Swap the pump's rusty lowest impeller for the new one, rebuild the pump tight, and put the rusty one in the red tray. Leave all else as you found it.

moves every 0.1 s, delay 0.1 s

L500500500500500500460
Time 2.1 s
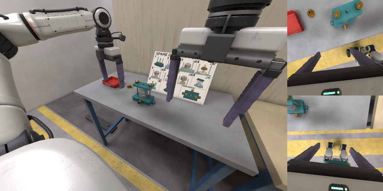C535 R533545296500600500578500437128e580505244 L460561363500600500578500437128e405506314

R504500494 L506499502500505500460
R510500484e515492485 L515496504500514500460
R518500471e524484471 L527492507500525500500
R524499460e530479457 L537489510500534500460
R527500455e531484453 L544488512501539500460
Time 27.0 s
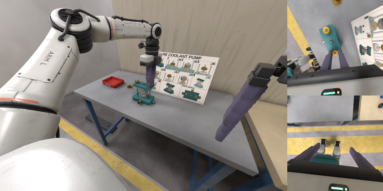C535 R551545266500600500578500437128e602499215 L510571377500600500549500587024e452504329

L500500500500445500500
L500500500500449500515
L500500500500466500510
hold
L500500500500517500500
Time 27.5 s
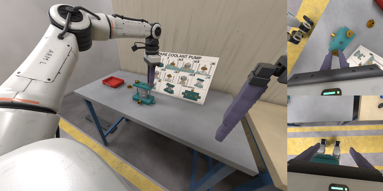C535 R551545266500600500578500437128e602499215 L510571377500600500469500595024e453501328

L500500500500541500500
L500501500500551500500
L500501500500553500500
L500500500500554500500
L500500500500554500500
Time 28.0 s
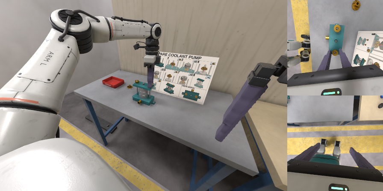C535 R551545266500600500578500437128e602499215 L510571377500600500537500593034e452504329

L500500500500553500500
L500500500500553500500
L500500500500553500500
L500500500500553500500
L500500500500553500500
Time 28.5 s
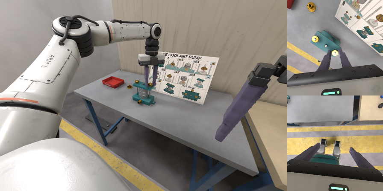C535 R551545266500600500578500437128e602499215 L510571377500600500600500508034e450507331

L500500500500553500500
L499500500500554501500e498508503
L500500500501554500500
L500500500500553500500
L500500500500553500500
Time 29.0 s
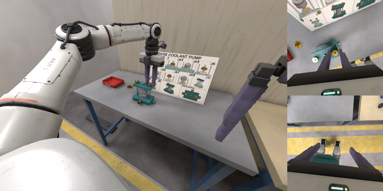C535 R551545266500600500578500437128e602499215 L510571377500600500567500426034e450510333

L501500500500553500500
L500500500500553500500
L500500500500553500500e500499499
L500500500501553500500
L500500500501554500500
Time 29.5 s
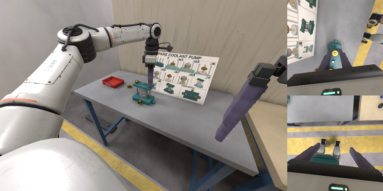C535 R551545266500600500578500437128e602499215 L510571377500600500464500407034e450511333

L499500500500554500500
L500500500500553500500e501498500
L500500501500553500500
L500500500500553500500
L500501500500550500480
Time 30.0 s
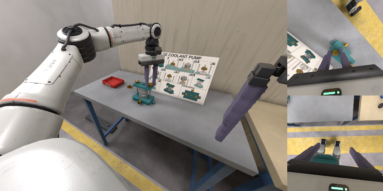C535 R551545266500600500578500437128e602499215 L510571377500600500404500472034e450512333

L500500500500534500500
L500500500500516500500
hold
hold
L501500500500500500500
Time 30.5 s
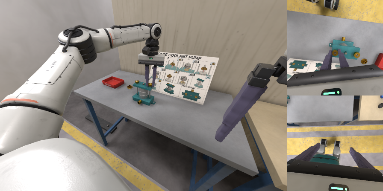C535 R551545266500600500578500437128e602499215 L510571377500600500403500524025e450513334

hold
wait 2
L500500500500478500500
L500500500500455500500
L501500500500447500500
L501500500500447500500
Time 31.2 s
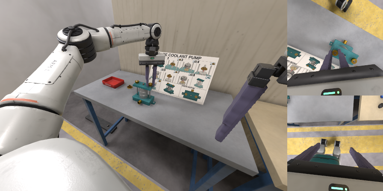C535 R551545266500600500578500437128e602499215 L510571377500600500402500481025e450512333

L500500500500447500500
L500500500500447500500
L500500500500447500500
L500500500500447500500
L500500500500446500500
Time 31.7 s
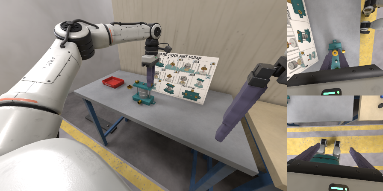C535 R551545266500600500578500437128e602499215 L510571377500600500463500407025e450509332

L500500500500446500500
L500500500500447500500
L500500500500447500500
L500500500500447500500
L500500500500447500500
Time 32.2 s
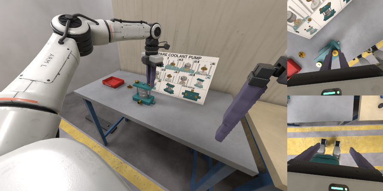C535 R551545266500600500578500437128e602499215 L510571377500600500559500419025e451506330

L500500500500446500500
L500500500500446500500e502498499
L500500500500447500500
L500500500500447500500e501500500
L500500500500447500500
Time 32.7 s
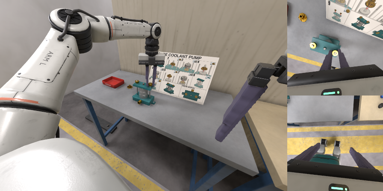C535 R551545266500600500578500437128e602499215 L510571377500600500598500517025e452503329

L500500500500447500500e500501500
L501500500500446500500e499503502
L500500500500446499500
L500500500500447499500e499500500
L500500499500447500500
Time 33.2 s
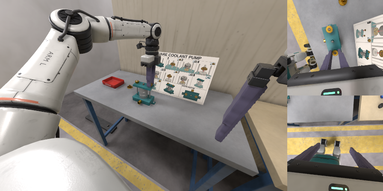C535 R551545266500600500578500437128e602499215 L510571377500600500547500588025e452503329

L500500500500447500500e502499500
L501500500500450500500
L500498500500469499500
L500497500500489500500
L500497500
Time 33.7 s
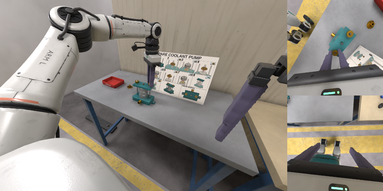C535 R551545266500600500578500437128e602499215 L510570377500600500471500596025e453502328

L500499500500500500500
hold
hold
L500490500500501500500
L499481500500503500500
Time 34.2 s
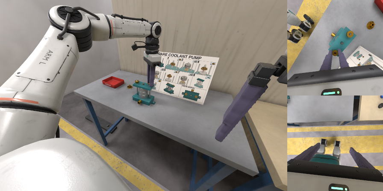C535 R551545266500600500578500437128e602499214 L510568377500600500471500596025e453502328

L495479499500511500500e496498499
L487485498500520500500
L474492496500529500500
L463497493500535500500
L455499492499539501500
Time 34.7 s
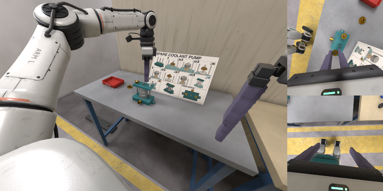C535 R551545266500600500578500437128e602499215 L500561375501600501513499599025e441501327

L451501492499543501500
L451504492499546501500
L453507492500547501500
L460514493500548501500
L467523494499549501500e469528497
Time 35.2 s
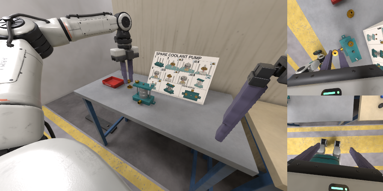C535 R551545266500600500578500437128e602499215 L475565371501600501584499554025e417510324

L476533496499549501500
L483540498500548501500
L491545499500547501500
L497548499500546500500
L500548500500543500500
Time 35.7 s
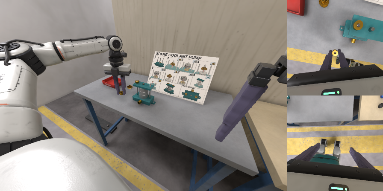C535 R551545266500600500578500437128e602499215 L467584369500600500597500476025e408521323

L500543500500537500500
L500530500500525500500
L500517500500513499500
L500508500501506499500
L500503499500502500517
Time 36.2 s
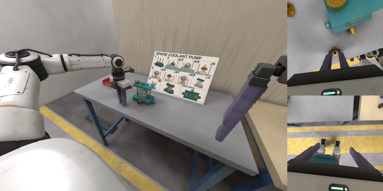C535 R551545266500600500578500437128e602499215 L467601369500600500574500432025e407526324

hold
L500500500500500500500
hold
hold
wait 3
L500491500500502500505
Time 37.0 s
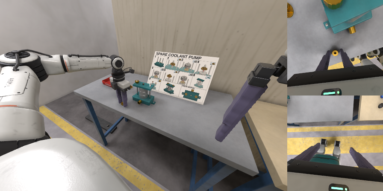C535 R551545266500600500578500437128e602499215 L467602369500600500573500432042e407527324

L500480500500506500500
L501468500500521500500e500496499
L500460500500537500500
L500454501500548501497
L502451502500552501500
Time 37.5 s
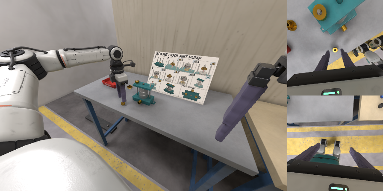C535 R551545266500600500578500437128e602499215 L467587369500600500540500408047e407523324

L506455504500554500500
L510461508500554500507e517484505
L515469513500554501500e525484508
L521477518500554501500
L528484523500554500500e539480509
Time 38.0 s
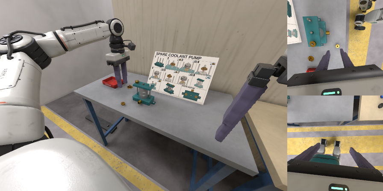C535 R551545266500600500578500437128e602499215 L471566373500600500452500412044e415515326

L532490526501554499500e543484510
L532498526501550499500
L528505524501544500500
L519513517501537500500
L510520509501530499500
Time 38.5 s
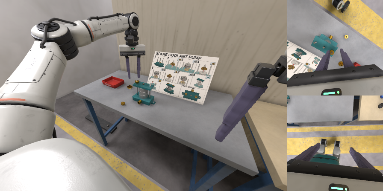C535 R551545266500600500578500437128e602499215 L487562386500600499401499488044e438509331

L503522504501517499500
L500519502501506500470
L500511501501501500500
L500504500
hold
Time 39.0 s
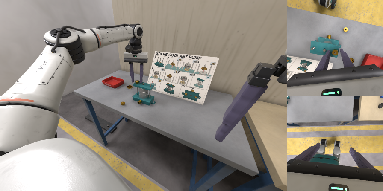C535 R551545266500600500578500437128e602499215 L490571388500600500401500517044e440513333

hold
L500500500
hold
hold
L500500500500477500500
L500500500500454500500
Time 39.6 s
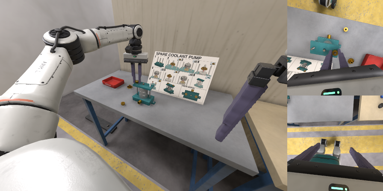C535 R551545266500600500578500437128e602499215 L490572388500600500401500513023e439513333

L500500500500446500500
L500500500500445500500
L500500500500445500500
L500500500500445500500
L500500500500445500500
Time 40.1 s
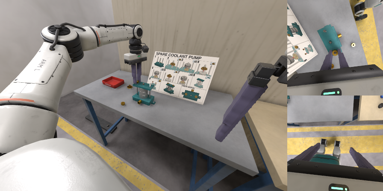C535 R551545266500600500578500437128e602499215 L490571388500600500437500422023e440511332

L500500500500445500500
L500500500500445500500
L500500500500446500500
L500500500500446500500
L500500500500445500500
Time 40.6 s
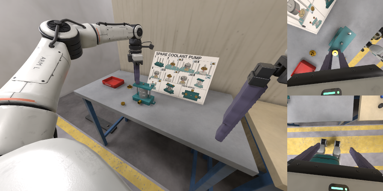C535 R551545266500600500578500437128e602499215 L490571388500600500535500406023e441508331

L500500500500445500500
L500500500500445500500
L500500500500445500500
L500500500500445500500
L500500500500445500500
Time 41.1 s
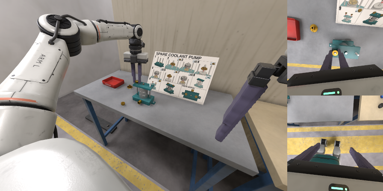C535 R551545266500600500578500437128e602499215 L490571388500600500598500483023e442506330

L500500500500445500500
L500500500500446500500
L500500500500446500500e501498499
L500500500500445500500e499502501
L500500500500445500500
